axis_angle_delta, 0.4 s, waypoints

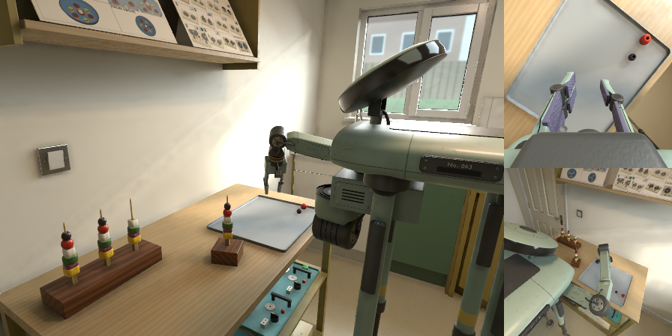R 572 -271 156, 20 -28 -94, -82 -58 0, 42. Base. Camera 32 809 574, 49 -83 -27, -86 -52 1

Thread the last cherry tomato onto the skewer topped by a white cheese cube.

position: -4.3 -13.4 -4.7; rotation: 0.00 0.01 -1.00 22.4
base: 0.0 0.0 0.0
